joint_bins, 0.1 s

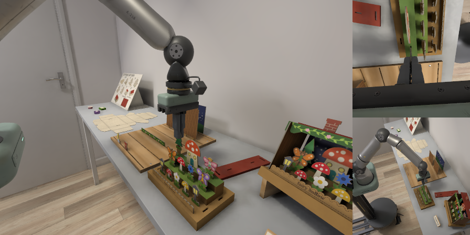R joints 3 41 -32 98 28 49 43, 524 -238 124, 0 0 -100, -100 1 0, 2. Torso joints 554. Base. Camera 251 -586 315, 58 76 -30, 80 -61 -1

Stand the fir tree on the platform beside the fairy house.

127 129 126 128 130 128 127 0 128 128 128 128
